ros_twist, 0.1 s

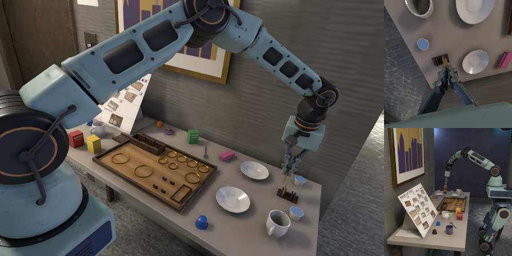R 593 -348 111, 18 0 -98, -1 100 0, 3. Base. Camera -70 -339 521, 77 43 -46, 53 -84 10

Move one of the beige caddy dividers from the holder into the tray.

twist: {linear: {x: -0.039, y: 0.228, z: 0.000}, angular: {x: 0.00, y: 0.00, z: 0.00}}
gripper: {position: 0.000}
cmd_vel: {linear: {x: 0.000, y: 0.000}, angular: {z: 0.00}}
